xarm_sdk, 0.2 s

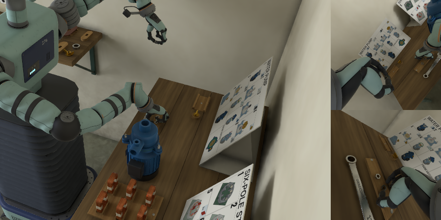R 553 71 9, 0 0 -100, 86 51 0, 14, tips 14 21 91, 14 58 92, 6 36 62. L 475 238 265, 0 1 -100, -99 14 0, 4, tips 14 -27 90, 16 -48 91, 5 -38 54. Base. Camera 831 -840 938, -20 72 -67, 94 33 8
right.set_servo_cartesian([552.7, 71.5, 8.8, -179.9, 0.0, 120.5])
right.set_gripper_position(143)
right.move_thumb(13.9, 20.8, 90.6)
right.move_index(14.4, 57.8, 91.5)
right.move_middle(5.6, 36.1, 62.5)
left.set_servo_cartesian([475.4, 237.7, 265.4, -179.9, 0.5, -98.0])
left.set_gripper_position(40)
left.move_thumb(14.5, -26.6, 89.9)
left.move_index(15.7, -48.4, 91.2)
left.move_middle(5.3, -37.5, 54.1)
base.move(0.0, 0.0, 0.0)

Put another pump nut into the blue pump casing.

right.set_servo_cartesian([552.3, 70.7, 4.1, -179.9, 0.1, 120.4])
right.set_gripper_position(142)
right.move_thumb(13.9, 20.7, 90.6)
right.move_middle(5.6, 36.1, 62.6)
left.set_servo_cartesian([475.4, 237.5, 265.6, -179.9, 0.5, -98.0])
left.set_gripper_position(4)
left.move_thumb(14.6, -29.4, 88.9)
left.move_index(16.3, -44.6, 89.2)
left.move_middle(5.2, -37.0, 54.8)
base.move(-0.1, 0.0, 0.0)
